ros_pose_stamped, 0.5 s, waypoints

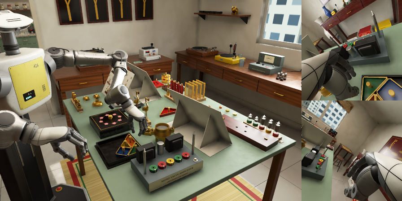R 575 -347 311, 38 18 -91, 82 38 42, 27, tips 15 29 134, 25 72 136, 6 72 135, -11 73 131. L 623 110 126, -2 0 -100, -98 19 1, 26, tips 15 -29 135, 24 -72 136, 7 -72 135, -11 -73 131. Base. Camera 993 -872 784, -26 87 -41, 96 27 -2
right_pose: {position: {x: 0.5746, y: -0.3471, z: 0.3109}, orientation: {x: 0.523, y: 0.824, z: 0.184, w: 0.115}}
right_gripper: {position: 0.0269}
right_thumb: {thumb_x: 0.0149, thumb_y: 0.0287, thumb_z: 0.1344}
right_index: {index_x: 0.0252, index_y: 0.0717, index_z: 0.1357}
right_middle: {middle_x: 0.0063, middle_y: 0.0720, middle_z: 0.1352}
right_ring: {ring_x: -0.0112, ring_y: 0.0727, ring_z: 0.1315}
left_pose: {position: {x: 0.6227, y: 0.1095, z: 0.1261}, orientation: {x: 0.635, y: -0.772, z: -0.003, w: 0.008}}
left_gripper: {position: 0.0263}
left_thumb: {thumb_x: 0.0150, thumb_y: -0.0294, thumb_z: 0.1345}
left_index: {index_x: 0.0244, index_y: -0.0719, index_z: 0.1357}
left_middle: {middle_x: 0.0070, middle_y: -0.0720, middle_z: 0.1354}
left_ring: {ring_x: -0.0111, ring_y: -0.0727, ring_z: 0.1314}
base: {forward: 0.0000, left: 0.0000, turn_left: 0.000}

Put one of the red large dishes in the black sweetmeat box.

right_pose: {position: {x: 0.5747, y: -0.3471, z: 0.3111}, orientation: {x: 0.523, y: 0.824, z: 0.184, w: 0.115}}
right_gripper: {position: 0.0270}
right_thumb: {thumb_x: 0.0154, thumb_y: 0.0286, thumb_z: 0.1344}
right_ring: {ring_x: -0.0112, ring_y: 0.0727, ring_z: 0.1314}
left_pose: {position: {x: 0.6714, y: 0.2406, z: 0.2766}, orientation: {x: 0.712, y: -0.702, z: 0.016, w: -0.013}}
left_gripper: {position: 0.0267}
left_thumb: {thumb_x: 0.0153, thumb_y: -0.0291, thumb_z: 0.1345}
left_index: {index_x: 0.0244, index_y: -0.0722, index_z: 0.1357}
left_middle: {middle_x: 0.0069, middle_y: -0.0722, middle_z: 0.1354}
left_ring: {ring_x: -0.0111, ring_y: -0.0730, ring_z: 0.1313}
base: {forward: 0.0001, left: 0.0002, turn_left: 0.000}
